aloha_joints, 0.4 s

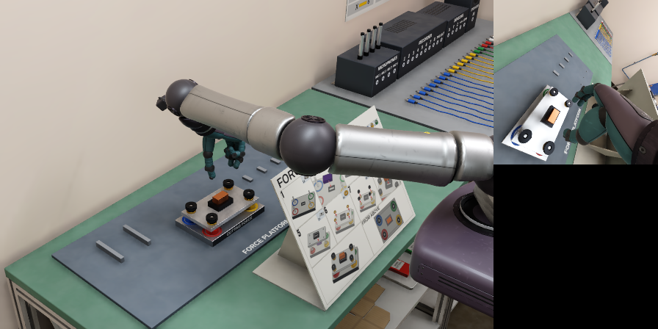R joints -41 83 -76 51 41 87 84, 653 73 160, -13 6 -99, -4 -100 -6, 58, tips 15 10 124, 24 83 125, 6 82 125, -10 40 66, -21 39 60. Torso joints 772. Base. Camera -165 1018 951, 53 -66 -53, -78 -62 1
[-0.709, 1.441, -1.325, 0.896, 0.716, 1.523, 1.459, 0.60, 0.015, 0.010, 0.124, 0.024, 0.083, 0.125, 0.006, 0.082, 0.125, -0.010, 0.040, 0.066, -0.021, 0.039, 0.060, 0.772, 0.000, 0.000, 0.000]

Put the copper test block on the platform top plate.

[-0.780, 1.397, -1.352, 1.016, 0.706, 1.513, 1.409, 0.60, 0.015, 0.010, 0.124, 0.024, 0.083, 0.125, 0.007, 0.082, 0.125, -0.010, 0.040, 0.065, -0.021, 0.040, 0.059, 0.772, 0.000, 0.000, 0.000]
